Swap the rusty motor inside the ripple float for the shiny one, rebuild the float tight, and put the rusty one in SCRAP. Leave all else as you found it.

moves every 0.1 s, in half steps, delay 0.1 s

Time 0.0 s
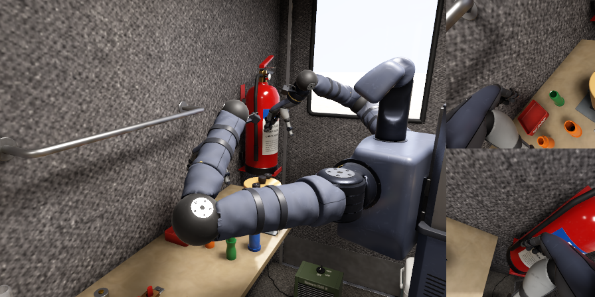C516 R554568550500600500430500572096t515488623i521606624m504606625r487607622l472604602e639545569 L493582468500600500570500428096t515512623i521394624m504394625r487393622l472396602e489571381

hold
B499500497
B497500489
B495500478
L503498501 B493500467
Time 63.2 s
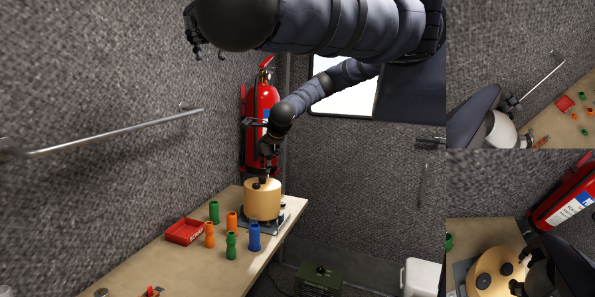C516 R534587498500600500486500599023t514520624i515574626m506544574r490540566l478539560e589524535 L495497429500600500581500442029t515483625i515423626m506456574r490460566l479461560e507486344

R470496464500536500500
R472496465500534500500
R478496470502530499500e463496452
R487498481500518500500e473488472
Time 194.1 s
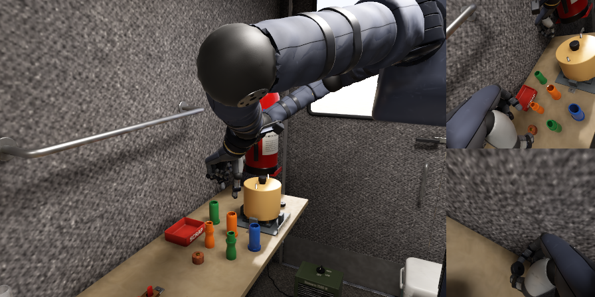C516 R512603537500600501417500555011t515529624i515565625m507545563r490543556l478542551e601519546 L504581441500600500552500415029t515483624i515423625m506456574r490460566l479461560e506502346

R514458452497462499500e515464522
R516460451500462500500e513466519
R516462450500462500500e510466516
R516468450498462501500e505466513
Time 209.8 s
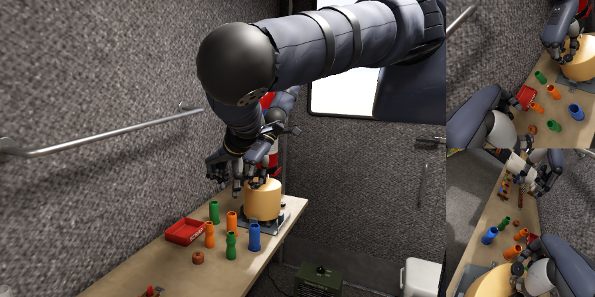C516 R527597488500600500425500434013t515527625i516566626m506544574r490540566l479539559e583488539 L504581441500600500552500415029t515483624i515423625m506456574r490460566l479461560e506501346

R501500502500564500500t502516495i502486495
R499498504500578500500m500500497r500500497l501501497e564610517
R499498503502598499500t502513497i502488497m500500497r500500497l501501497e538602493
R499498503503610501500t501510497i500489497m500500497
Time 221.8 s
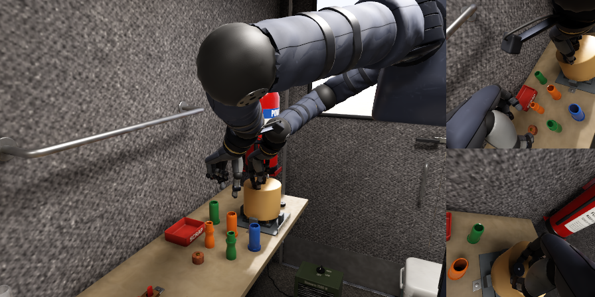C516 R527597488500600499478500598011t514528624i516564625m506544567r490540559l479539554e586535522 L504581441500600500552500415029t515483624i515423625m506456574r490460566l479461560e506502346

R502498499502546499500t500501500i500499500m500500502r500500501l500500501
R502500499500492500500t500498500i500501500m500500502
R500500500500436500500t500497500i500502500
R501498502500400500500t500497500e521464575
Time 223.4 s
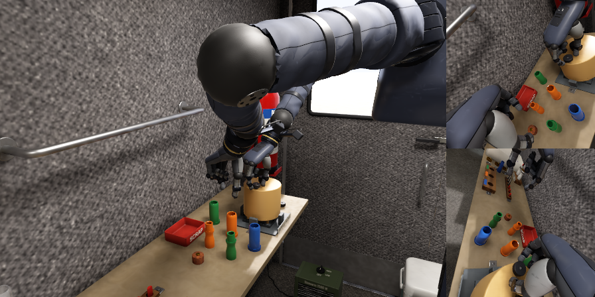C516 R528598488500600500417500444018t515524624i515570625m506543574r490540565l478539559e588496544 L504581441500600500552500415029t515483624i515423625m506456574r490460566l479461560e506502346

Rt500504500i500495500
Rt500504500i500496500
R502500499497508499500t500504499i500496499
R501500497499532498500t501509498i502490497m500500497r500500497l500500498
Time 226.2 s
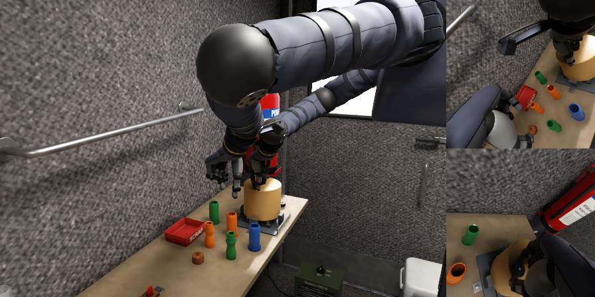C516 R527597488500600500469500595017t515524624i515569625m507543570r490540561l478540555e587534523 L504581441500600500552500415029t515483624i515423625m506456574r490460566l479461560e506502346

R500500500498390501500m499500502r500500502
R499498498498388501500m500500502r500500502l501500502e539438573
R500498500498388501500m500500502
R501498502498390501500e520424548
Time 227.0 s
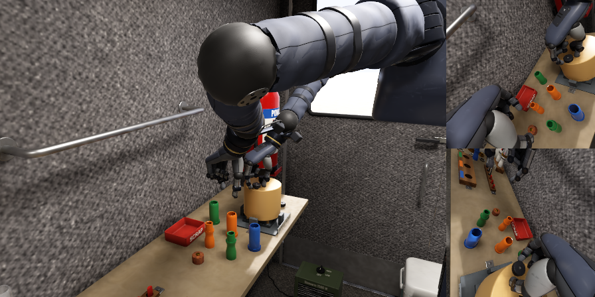C516 R528598488500600500407500464017t515524624i515570625m506543574r490540566l479540559e595505547 L504581441500600500552500415029t515483624i515423625m506456574r490460566l479461560e506502346

R494496502498448501500t500504500i500497500
R493496505501476502500
Rt500504500i500497500
R502500499t500499500i500497500
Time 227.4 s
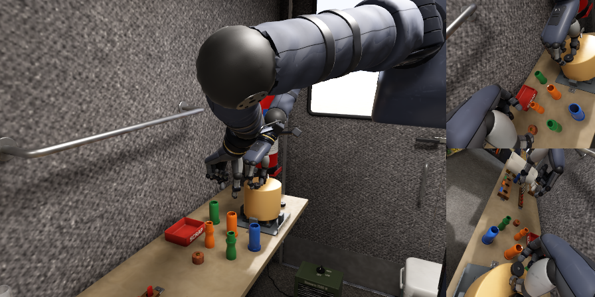C516 R527597488500600500426500432014t515526624i516568625m506543574r490540566l478539560e582488538 L504581441500600500552500415029t515483624i515423625m506456574r490460566l479461560e506502346

R501500497500514500500i500497500
R501502496500538500500i500496500e570584557
R500500500500556500500t500504499i500499499e584610554
R499498504501566502500t501511498i501494498m500501498r500501498l501501498
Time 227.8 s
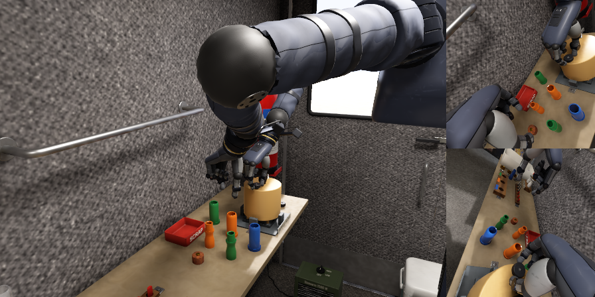C516 R527597487501600500419501442014t515525624i516565625m506543574r490540566l478539560e588496544 L504581441500600500552500415029t515483624i515423625m506456574r490460566l479461560e506502346

R499500504500582500500t501516496i501488496m500500497r500500497e553604506
R499500503500600500500t501515496i501486496m500500497l501500497e525594482
R497500503503610501500i502485496m500500497r500500497l500500497
R499500503503612501500t501513497m500500497r500500497e479576444
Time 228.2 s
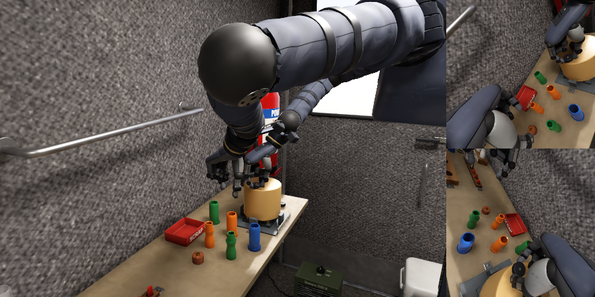C516 R527597488501600499400501499010t515529624i515565625m506543571r490540564l479539558e600518546 L504581441500600500552500415029t515483624i515423625m506456574r490460566l479461560e506502346

R499500503502612499500m500500497r500500497l500500498
R501500502502612499500i501487496m500500497r500500497l501501498e459558421
R503500501502612499500e451542418
R503500501502610499500t502514496m500500497r500501497l500501498
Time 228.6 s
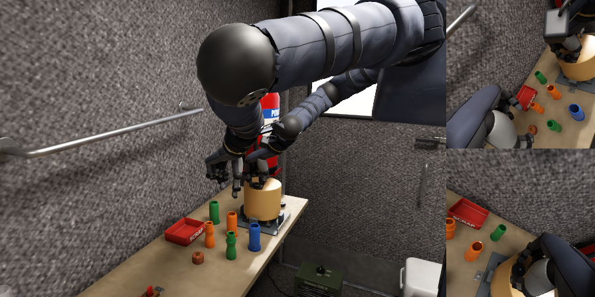C516 R527597488500600499432500573010t515529624i516564625m506544567r491540560l479540554e594533532 L504581441500600500552500415029t515483624i515423625m506456574r490460566l479461560e506502346

R503500501502606499500e463534418
R504500501501600497500m500500498l500500498e464518426
R504500499501572497500t501506498i501494498m500501500l501500500e468496454
Rt499500500i500499500m500500501r500499501l500500501
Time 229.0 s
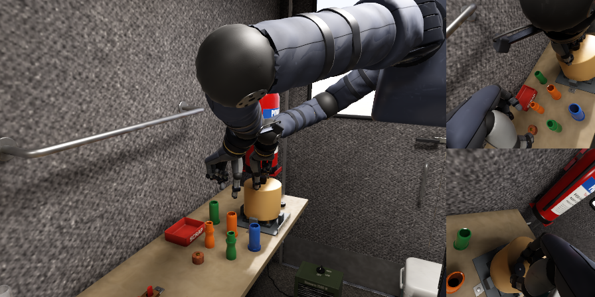C516 R527597488500600500505500600010t515529624i516564625m506544565r491541557l479541552e586540515 L504581441500600500552500415029t515483624i515423625m506456574r490460566l479461560e506502346

R502500499500478500500t499498500i500501500
R500500500500426500500t499497500i500502500r500500501l500500501
R501500502500396500500t499497500i500502500m500500501e523460581
R503498501500388500500
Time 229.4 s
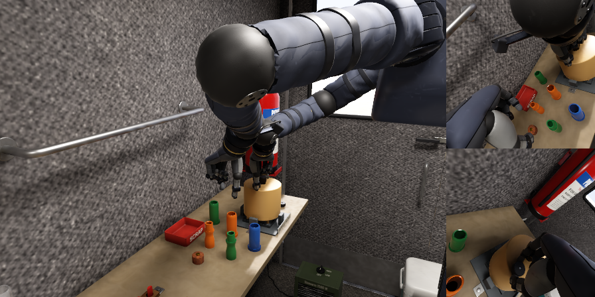C516 R527597488500600500494500600013t515527624i516567625m506544565r491540558l479541553e585537518 L504581441500600500552500415029t515483624i515423625m506456574r490460566l479461560e506502346

R503498501498388501500t500498500m500500501r500500501e534446586
R500500500498388501500m500500503r500500502l500500502
R500500500500388500500m500500505l500500503e540438575
R502500499500388500500i499501500m500500506r499500502l500500503
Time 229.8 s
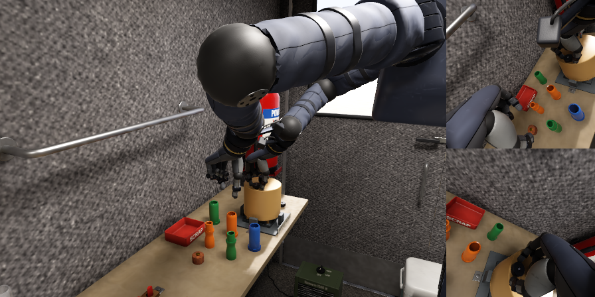C516 R527597488500600500422500563016t515524624i516568625m506544567r491540559l479541554e592526536 L504581441500600500552500415029t515483624i515423625m506456574r490460566l479461560e506502346

R500498500498388501500m500500502r499500502e524424553
R500498500498388501500m500500502l500500502
R500498500498398501500m500500502r500500502e475400513
R500498500497414499500r500500502e454402489
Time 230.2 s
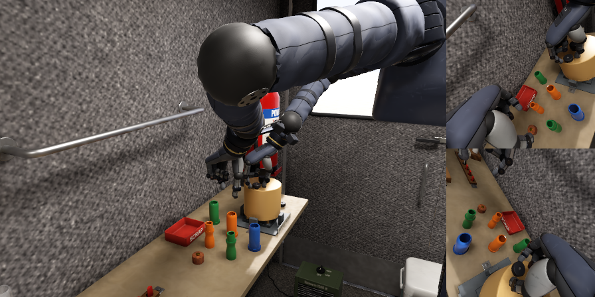C516 R527598488500600501401501484017t515524624i515569625m506543572r490540562l478540557e596510546 L504581441500600500552500415029t515483624i515423625m506456574r490460566l479461560e506502346

R498498501497426499500r500500502l500499501
R494496502498446501500r500500502
R494496507499474503500r500500502
Rl501500501
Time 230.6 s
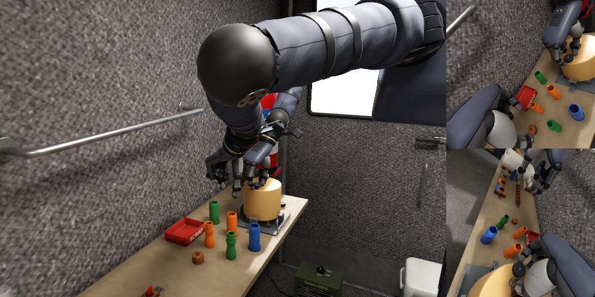C516 R527597488500600500424500435017t515524624i515569625m506543573r490540564l478540558e583490540 L504581441500600500552500415029t515483624i515423625m506456574r490460566l479461560e506502346

R501500502
Rl501500501
hold
Rt500503500i500496500
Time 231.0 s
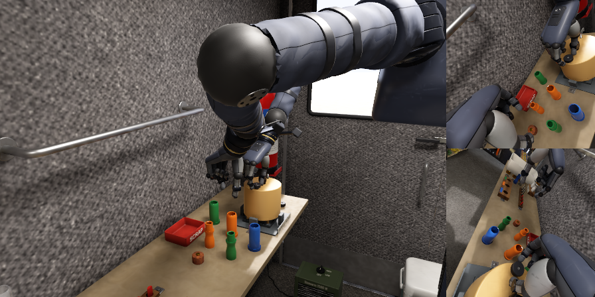C516 R527597488499600499426499432017t515524624i515569625m506543573r490540566l479540559e582488539 L504581441500600500552500415029t515483624i515423625m506456574r490460566l479461560e506502346

Rt500504500
Rt500504500i500495500
Rt500499500i500499500
R502500499500504500500t501504499i501495499r500500499l500500499
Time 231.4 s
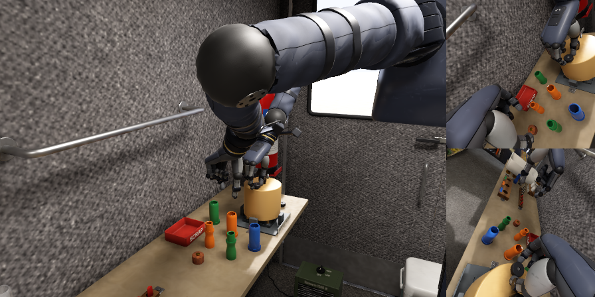C516 R527597488500600500426499433013t515526624i515566625m506543574r490540566l479539560e582488539 L504581441500600500552500415029t515483624i515423625m506456574r490460566l479461560e506502346

R501502496499526498500t501510498i502490497m500500497r500500497l500500497
R501500497499552498500t501515496i502485495e576600555
R503498501500564500500t502515496i502488496m500500497r500500497l501500497
R501500504503578501500t504516496i501488496m500500497r500500497l501501498e566614518
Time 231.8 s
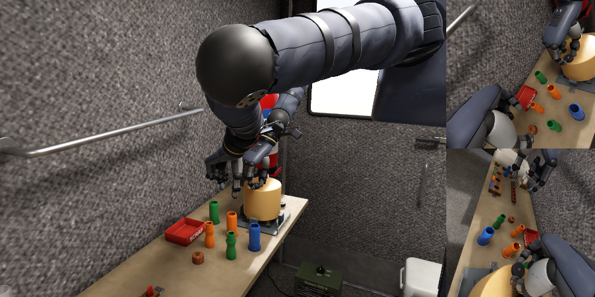C516 R527598487501600500415501448011t513527624i516563625m507543571r490540564l479540557e590498545 L504581441500600500552500415029t515483624i515423625m506456574r490460566l479461560e506502346

R501500502503596501500m500500497l501501498
R498498501501610502500t504514497i502486496m500500497r500500497l500500498e512594468
R498498501501614502500i502485496m500500497l500500498
R498498501501614502500t502513496m500500497r500501497l500500498e467570433
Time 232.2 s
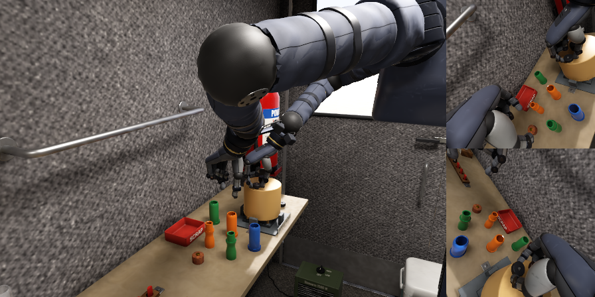C516 R527597488501600500401501512010t515529624i515565625m507543568r490540561l479540555e600521544 L504581441500600500552500415029t515483624i515423625m506456574r490460566l479461560e506502346

R500498500500614500500
R500500500502614499500t502514496i502486496m500501498r500501498l500501498e451548418
R499500498502612499500e449538414
R499498498502612499500
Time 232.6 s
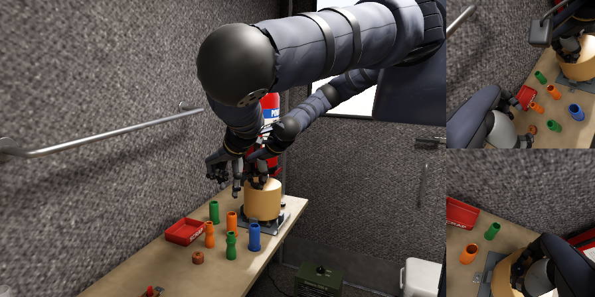C516 R527598488500600499443501582011t515528624i515564625m507544565r490541558l479541552e592534529 L504581441500600500552500415029t515483624i515423625m506456574r490460566l479461560e506502346

R499498498502612499500i502488496m500501499r500501499e464528413
R501500497502582499500t501507498i501494498m500500499e466502442
R501500497500536500500t500499500i500499500m500499500r500500501
R500498500500480500500t500498500i500501500m500499501r500499501
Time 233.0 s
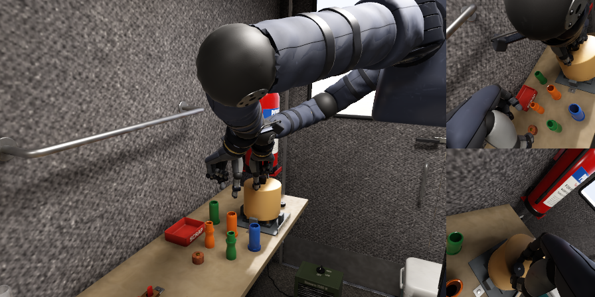C516 R527597488500600500515500599011t515528624i515564625m507545563r490542556l478541551e584539513 L504581441500600500552500415029t515483624i515423625m506456574r490460566l479461560e506502346

R500498500500430500500t501497500i500502500m500500501
R500500500500400500500t500497500i500502500e521464575
R502500499500392500500
R503500501500392500500t500499500i500501500m500500502r500500501l500499501e532448582
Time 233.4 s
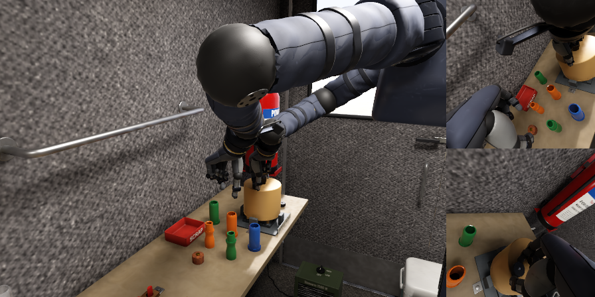C516 R527597488500600500475500597016t515525624i515567625m507544564r491541557l478541551e586535522 L504581441500600500552500415029t515483624i515423625m506456574r490460566l479461560e506502346

R500500500498392501500i500501500m500499505r500500503
R500498500498392501500i500502500m500500506r500499504l500498505e538440574
R500498500500394500500m500500506l500499504
R501500502500394500500m499500505e526432554
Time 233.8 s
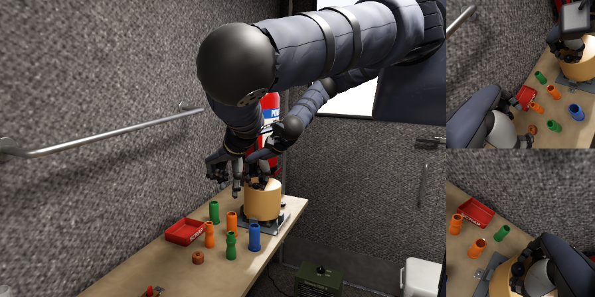C516 R527598488500600500412500548017t515524624i515569625m507543569r491540560l478540553e594523539 L504581441500600500552500415029t515483624i515423625m506456574r490460566l479461560e506502346

R500500500497392499500r500500502l501500502
R500498500497396499500e484404521
R499500498498402501500m500500501r500500502l500500502
R496498501498420501500t500504500i500495500r499500503l500500503
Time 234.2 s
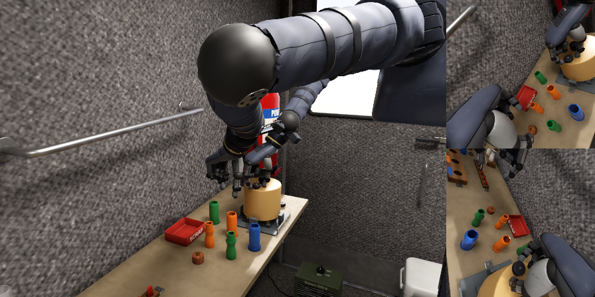C516 R528598488501600501404501472017t515524624i515570625m506543573r491540563l479539557e595507547 L504581441500600500552500415029t515483624i515423625m506456574r490460566l479461560e506502346

R493496505498458501500
R493496505498488501500i500495500
Rt500499500i500498499
R500500500500514500500t501506499i501494498m500500499r500500499l500500499
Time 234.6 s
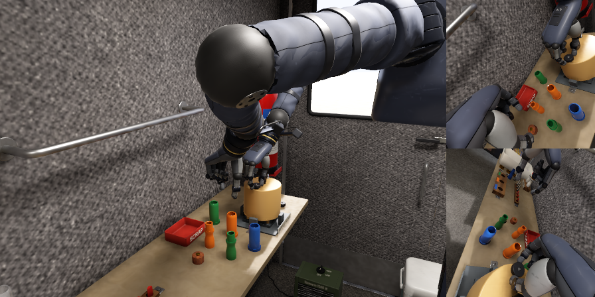C516 R527597488500600500421500439013t515526624i515566626m506543574r490540566l479539560e586492542 L504581440500600500552500415029t515483624i515423625m506456574r490460566l479461560e506502346

R501502497500546500500t501508498i501491497m500500497r500500497l501500497
R502502499500574500500t501507499i501494499e580620539
R499498504500594500500t501507498i501495499m500500497r500500497l501501497
R498498505500606500500t501507498i501492498m500500497r500500497l501500497e527602480
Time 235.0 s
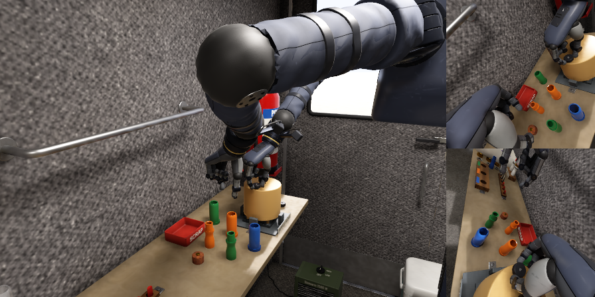C516 R527598487501600500407500464011t515528624i516565625m506543571r490540563l479539557e595506547 L504581441500600500552500415029t515483624i515423625m506456574r490460566l479461560e506502346

R499500503503612501500t501509498i501489497m500500497
R498500501503614501500t501510498i501488497m500500497r500501497l500500498e474574441
R499500503502614499500t501512497i501487496m500500497r500501497l500500498
R501500502502610499500t501511497e459558421
